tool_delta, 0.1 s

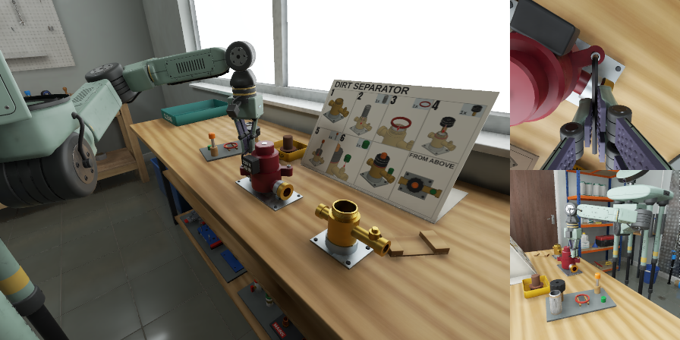R -36 272 692, 0 100 0, -91 0 42, 3. Base. Camera 390, -3 45 89, 100 7 0

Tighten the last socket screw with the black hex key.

R501504493500500488497 B500500500
